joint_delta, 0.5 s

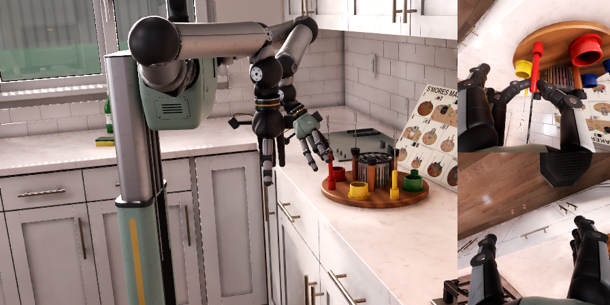R joints 156 74 -146 140 -84 17 59, 338 -359 192, 0 0 -100, 0 100 0, 126, tips 0 -75 145, 23 74 147, 0 74 147, -23 74 147. L joints 101 16 -109 127 -69 -37 91, 480 -16 124, 55 -22 -80, 31 95 -5, 7, tips 0 13 144, 23 -78 145, 0 -12 145, -23 -78 145. Torso joints 824. Base. Camera 456 -1612 573, -16 95 -26, 99 15 -7

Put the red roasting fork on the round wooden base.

Rt500500500i500500500m500500500r500500500 L489500494490510490485493t500487494i500499500m500518492 B500500500
